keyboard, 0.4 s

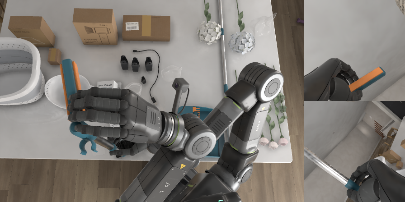R -105 719 75, -92 -7 -39, -38 -8 92, 13, tips 16 32 124, 23 60 125, 5 59 125, -13 57 121, -28 57 109. L -114 401 109, -100 6 5, 5 99 -10, 21, tips 15 -27 124, 20 -63 125, 4 -63 125, -12 -64 121, -28 -61 109. Camera 2171, 1 96 28, 100 -1 0

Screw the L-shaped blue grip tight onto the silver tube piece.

R> x13 L> d12 s1 i1 e17 x15
